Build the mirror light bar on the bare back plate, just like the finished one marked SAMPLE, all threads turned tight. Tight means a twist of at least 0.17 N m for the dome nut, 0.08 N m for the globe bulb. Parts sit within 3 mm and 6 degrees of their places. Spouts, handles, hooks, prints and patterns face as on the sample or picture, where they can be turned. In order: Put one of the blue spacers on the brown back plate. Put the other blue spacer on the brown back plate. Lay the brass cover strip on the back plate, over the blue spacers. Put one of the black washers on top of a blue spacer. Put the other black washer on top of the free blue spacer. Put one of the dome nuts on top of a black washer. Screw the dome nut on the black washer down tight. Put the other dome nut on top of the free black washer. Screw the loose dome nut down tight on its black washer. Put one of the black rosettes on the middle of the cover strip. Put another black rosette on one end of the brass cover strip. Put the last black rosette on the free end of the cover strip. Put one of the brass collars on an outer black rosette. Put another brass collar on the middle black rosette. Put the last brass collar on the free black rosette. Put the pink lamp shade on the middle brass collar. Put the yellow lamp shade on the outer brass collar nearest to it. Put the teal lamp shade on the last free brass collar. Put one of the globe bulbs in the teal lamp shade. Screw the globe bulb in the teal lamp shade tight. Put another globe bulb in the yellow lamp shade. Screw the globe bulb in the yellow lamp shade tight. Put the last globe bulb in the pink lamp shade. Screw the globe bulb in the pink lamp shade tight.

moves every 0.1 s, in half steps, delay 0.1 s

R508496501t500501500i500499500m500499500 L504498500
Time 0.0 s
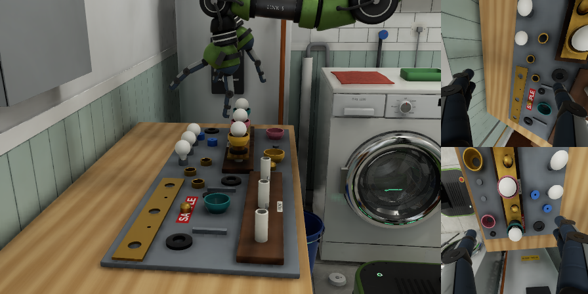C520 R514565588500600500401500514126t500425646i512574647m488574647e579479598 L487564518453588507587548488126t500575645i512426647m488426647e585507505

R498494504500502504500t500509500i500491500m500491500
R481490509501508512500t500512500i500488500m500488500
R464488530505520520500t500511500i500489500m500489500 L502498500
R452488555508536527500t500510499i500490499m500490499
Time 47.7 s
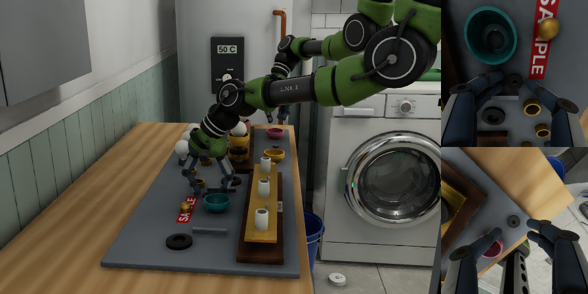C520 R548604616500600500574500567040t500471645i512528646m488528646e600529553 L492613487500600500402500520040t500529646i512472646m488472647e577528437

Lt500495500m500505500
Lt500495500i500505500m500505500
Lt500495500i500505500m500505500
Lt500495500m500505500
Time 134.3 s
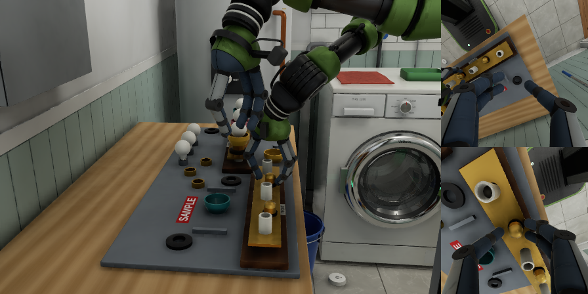C520 R527600479501600500593499464033t500474645i512525647m488524647e600508523 L505552419500600500433500426033t500525645i512475647m488475647e602508423

R502498500498392502500
R502498500498404502500
R500498500498416502500
R498498502498446502500
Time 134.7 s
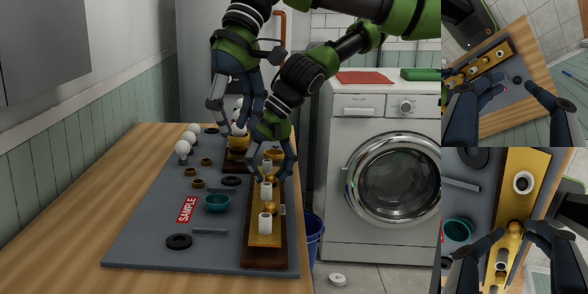C520 R527601479501600500596499529033t500474645i512525647m488524647e606508530 L505552419500600500433500426033t500525645i512475647m488475647e602508423

R498498502500474502500
hold
R502500500500498500500
hold
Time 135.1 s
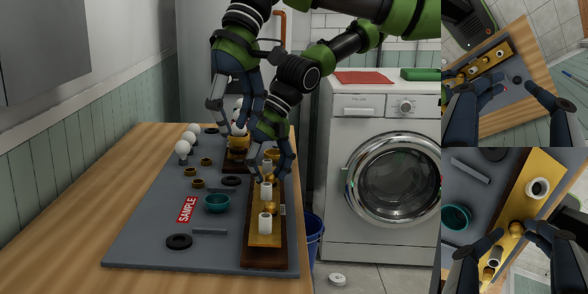C520 R526600479500600500589500545033t500474645i512525647m488524647e607509531 L505552419500600500433500426033t500525645i512475647m488475647e602508423

hold
Rt500504500i500495500m500496500
Rt500505500m500495500
Rt500505500i500495500m500495500
Rt500505500i500494500m500495500
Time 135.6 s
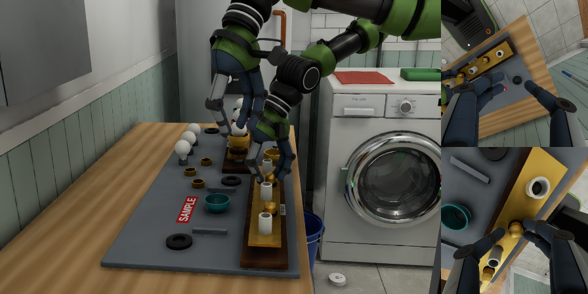C520 R526600479500600500589500545028t500477645i512522647m488522647e607509531 L505552419500600500433500426033t500525645i512475647m488475647e602508423

Rt500505500i500495500m500495500
Rt500505500i500495500m500495500
Rt500505500i500499500m500500499
Rt500502499i500497499m500498499
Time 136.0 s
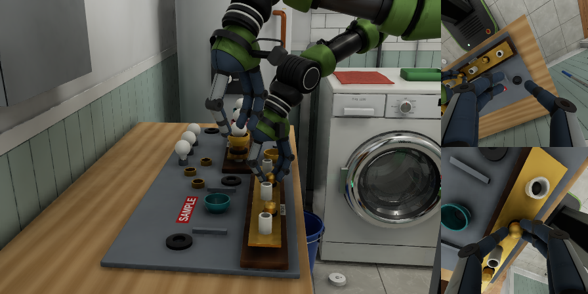C520 R527600479500600500589500545018t500482646i512517647m488518647e607509531 L505552419500600500433500426033t500525645i512475647m488475647e602508423

Rt500506498i500494498m500494498
Rt500509496i500491496m500490497
R504498500500504500500t500510496i500490497
R504498502500528500500t500510496m500490497
R506498502500556500500i500491497m500491497
R504498502500582500500i500492497
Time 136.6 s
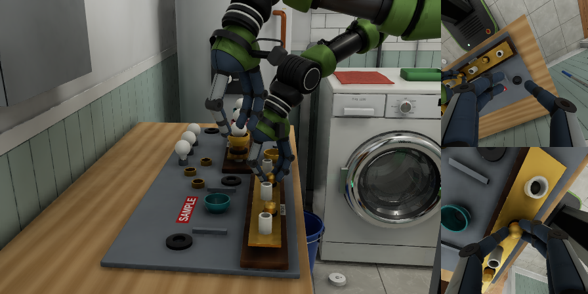C520 R527600479501600500591499541016t500483645i512515647m488516646e607509531 L505552419500600500433500426033t500525645i512475647m488475647e602508423

R502498502502596502500
R502496502502608502500
R502496502502618502500
R502498502500624500500
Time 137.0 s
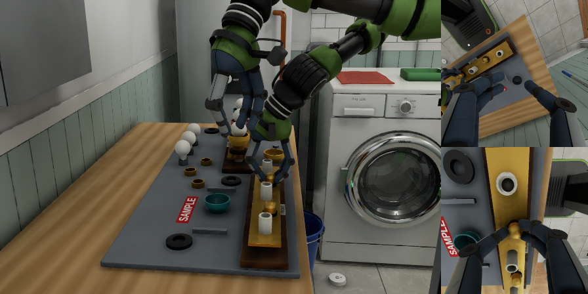C520 R527601479501600500599499486016t500482645i512514646m488516646e604508527 L505552419500600500433500426033t500525645i512475647m488475647e602508423

R502498502500626500500
R502498502500626500500
R502496502502626500500
R502496502502626500500
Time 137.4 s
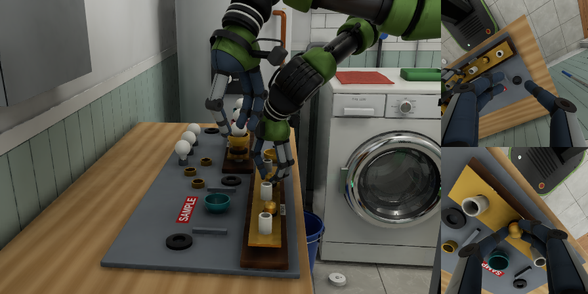C520 R527601479500600499560499420016t500483645i512515646m488516646e595506518 L505552419500600500433500426033t500525645i512475647m488475647e602508423

R502498500502626498500
R502498500500626498500
R502496500500626498500
R502496502500624500500
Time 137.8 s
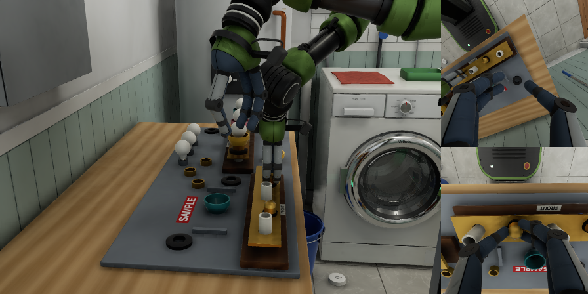C520 R527601479500600500486500401016t500483645i512515646m488516646e583501510 L505552419500600500433500426033t500525645i512475647m488475647e602508423

R502498500500624500500
R502498500498626500500
R502498500498628498500
R502498500498626500500
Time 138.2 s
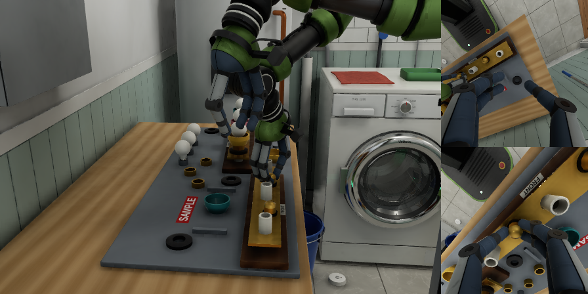C520 R528601479499600501420500440016t500483645i512515646m488516646e574498509 L505553419500600500433500426033t500525645i512475647m488475647e603508423

R502498500498626500500
R502498500498626500500
R502498500498628500500
R502498500498628500500
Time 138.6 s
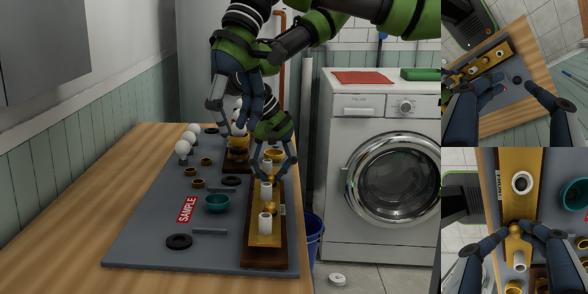C520 R528601479500600501401500514016t500483645i512515646m488516646e576500515 L505553419500600500433500426033t500525645i512475647m488475647e603508423

R502498502498628502500
R502498502498626502500
R500498502498626502500
R500498502498628502500
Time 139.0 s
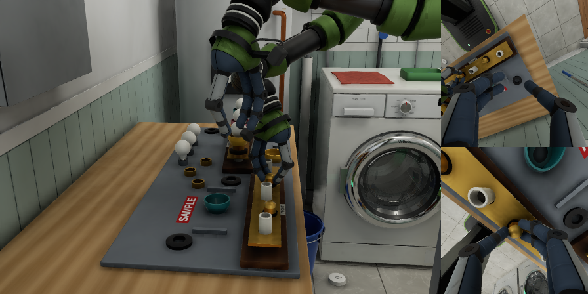C520 R527601479501600501440499580016t500483645i512515646m488516646e587505523 L505553419500600500433500426033t500525645i512475647m488475647e603508423

R502498502498628502500
R502498502500624504500
R502498504500618504500
R502498502500610504500t500511496m500493498
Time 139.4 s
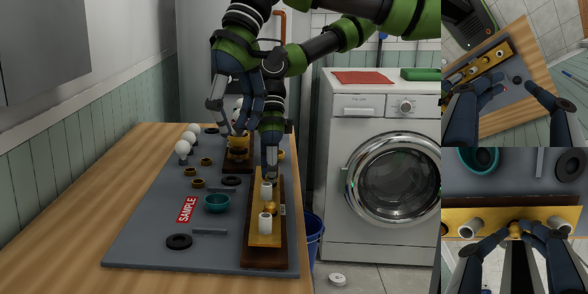C520 R527601479502600501514499599016t500483645i512515646m488516646e600508528 L505553419500600500433500426033t500525645i512475647m488475647e603508423

R502498502498596504500
R502498502498584504500
R502498502498556504500
R502498500500528504500
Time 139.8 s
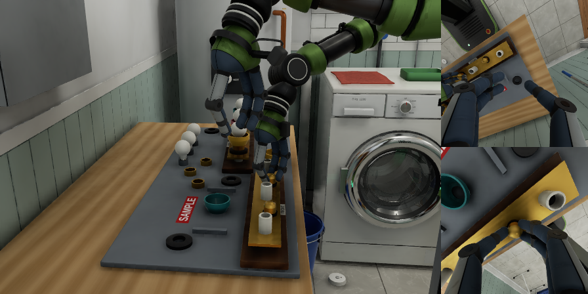C520 R527601479502600500570499572016t500482645i512514646m488515646e606509531 L505553419500600500433500426033t500525645i512475647m488475647e602508423

hold
hold
hold
Rt500509496i500495498m500495498
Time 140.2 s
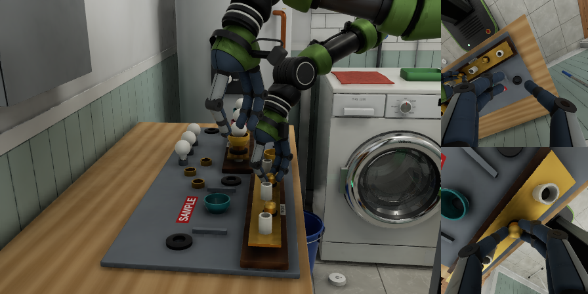C520 R527601479500600500578500563016t500482645i512514646m488515646e607509531 L505552419500600500433500426033t500525645i512475647m488475647e602508423

Rt500504499i500498500m500498500
Rt500499500i500501500m500501500
R502498502500494500500t500498500i500502500m500502500
R504498502500472500500t500497500i500503500m500503500
R502498502500444500500t500496500i500504500m500504500
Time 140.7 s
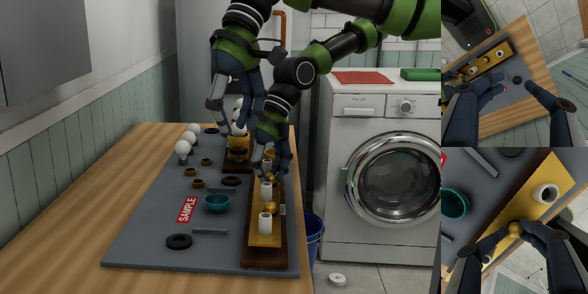C520 R527601479500600500576500565020t500480645i512516647m488517647e607509531 L505552419500600500433500426033t500525645i512475647m488475647e602508423

R502498500500420500500t500493500i500507500m500507500
R500498498500404500500t500493500
R500498498498392502500t500497500i500505500
R500498498498382502500
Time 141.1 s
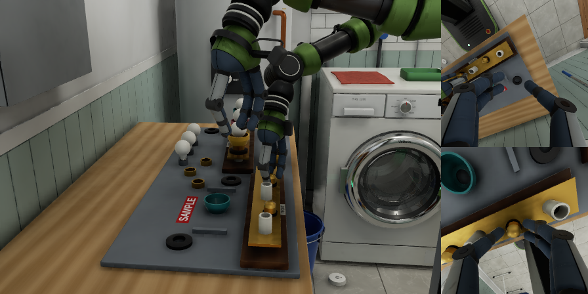C520 R527601479501600501536499593033t500473646i512523647m488523647e605508530 L505552419500600500433500426033t500525645i512475647m488475647e602508423

R500498498498378500500t500502500
R500496498498374500500
R502498500500374500500t500501500
R502498502500374500500
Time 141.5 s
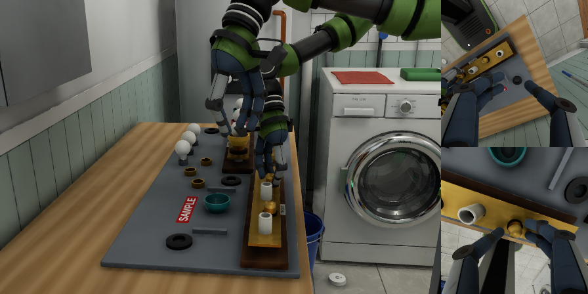C520 R527601479499600500461500592033t500474645i512524647m488524647e594507526 L505552419500600500433500426033t500525645i512475647m488475647e602508423

R504498502500374498500
R502498502502374498500
R502498502502374498500
R502498502502374500500
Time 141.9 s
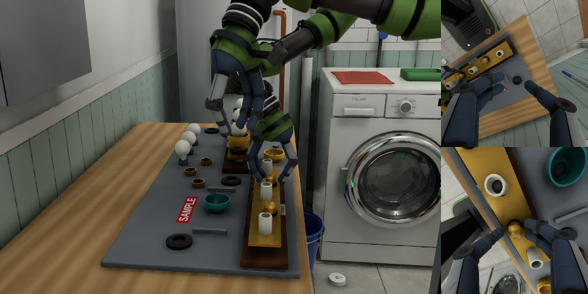C520 R527601479499600500407500537033t500474645i512525647m488524647e581503519 L505552419500600500433500426033t500525645i512475647m488475647e603508423

R504498502500376500500
R504498502500376500500
R502498502502376500500
R500496500502374500500
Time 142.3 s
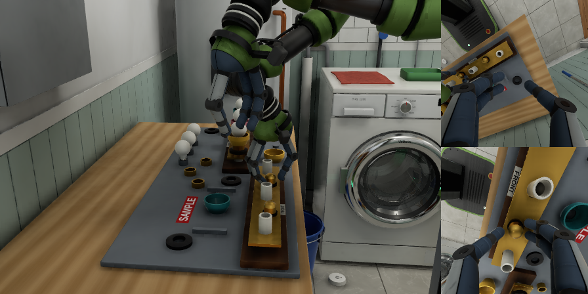C520 R528601479499600499408499460033t500474645i512525647m488524647e574499511 L505553419500600500433500426033t500525645i512475647m488475647e603508423

R502498502502374500500
R502498502500374500500
R502500502502374500500
R502498502502376500500
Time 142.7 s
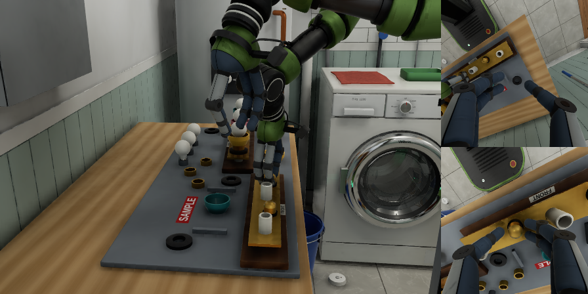C520 R527601479500600499464499407033t500474645i512525647m488524647e578499508 L505553419500600500433500426033t500525645i512475647m488475647e603508423

R502498502500376502500
R502498502500376502500
R502500502500374502500
R502500502500374502500
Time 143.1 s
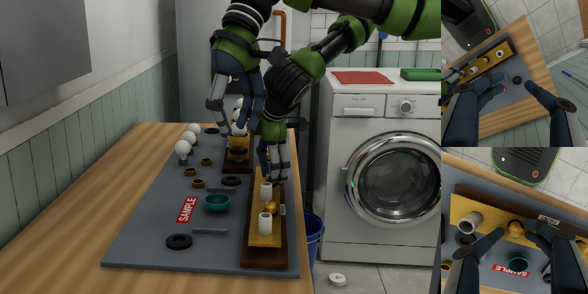C520 R527601479500600499540499408033t500474645i512525647m488524647e589504514 L505552419500600500433500426033t500525645i512475647m488475647e602508423

R502500500500374502500
R502498500500376502500
R502498500500378502500
R502500500500384500500
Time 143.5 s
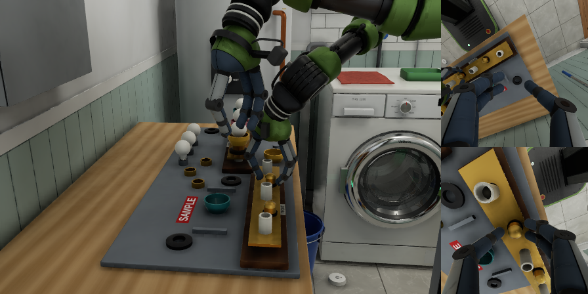C520 R527601479501600500593499464033t500474645i512525647m488524647e600508524 L505552419500600500433500426033t500525645i512475647m488475647e602508423

R502500500498392502500
R500498500498406502500
R500498500498418502500
R498498500500444502500
